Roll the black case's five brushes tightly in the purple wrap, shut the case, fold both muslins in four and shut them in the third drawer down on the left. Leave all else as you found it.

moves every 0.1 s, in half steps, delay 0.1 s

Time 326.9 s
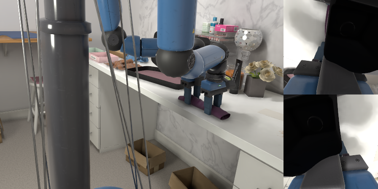C519 R574594477507600504585491552038e523530410 L560593502507600504415508448038e475530497

hold
hold
hold
hold
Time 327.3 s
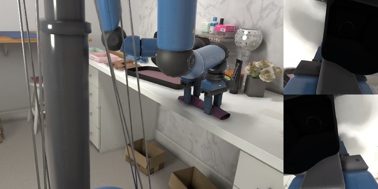C519 R574594477507600504585492552038e523530410 L559593502507600504415508448038e475530497

hold
hold
R500498500
hold
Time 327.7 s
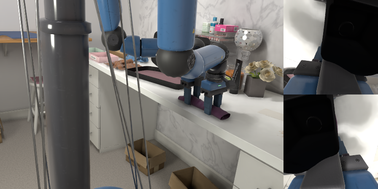C519 R574594477507600504585492552038e523530410 L559593502507600505415508448038e475530497

hold
hold
hold
hold
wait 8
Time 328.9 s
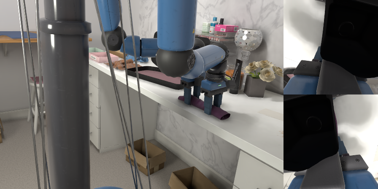C519 R574594477507600504585492552038e523530410 L559593502507600505415508448038e475530497

hold
hold
hold
hold
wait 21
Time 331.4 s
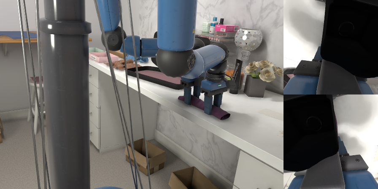C519 R574594477507600504585492552038e523530410 L559593502507600505415508448038e475530497

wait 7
R500498500500500500520 L500498500500500500520
hold
R499496502 L500496500
R499496502
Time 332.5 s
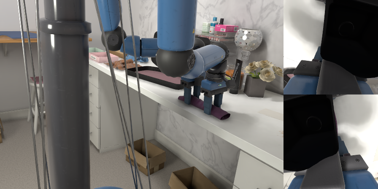C519 R574593477507600504585492552049e523530410 L559593502507600504415508448042e475530497

R500496500 L500496500
R500496500
R500496500 L500496500
R500494500 L500494500
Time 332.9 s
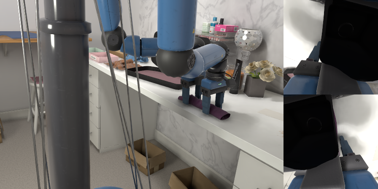C519 R574593478507600504585492552058e523530410 L559592502507600504415508448058e475530497

R500486500501500498500 L500486500499500497500
R500476500502500497500 L500476500500500496500
R500470500503500495500 L500472500503500495500
R500470500 L500470500
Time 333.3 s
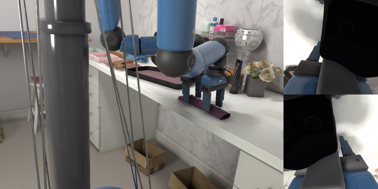C519 R574589478509599505585490552058e523530410 L559589502509599505415510448058e474530497

R500470500502500497500 L500470500502500497500
R503472499503500495500 L499472502503500495500
R505476487503500495500 L492476509503500495500
R511478478503500495500 L485478517503500495500
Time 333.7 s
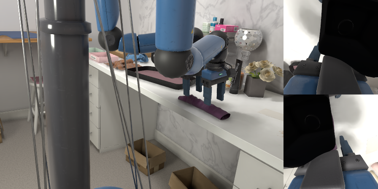C519 R575582477512599508584486552058e522530408 L559582503513599507415514449058e472530497

R512478477503500495500 L483478520503500495500
R511478474503500495500 L482478522505500496500
R511478474503500495500 L482478522505500496500
R511480474503500495500 L482480522503500495500
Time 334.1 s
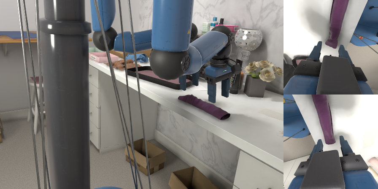C519 R577577472516598510584481551058e519531404 L555577507516598510416519449058e467531497

R513480475503500495500 L485480521503500495500
R513480475503500495500 L483480520503500495500
R513480475501500494500 L482478522503500495500
R512480477501500494500 L483480520503500495500
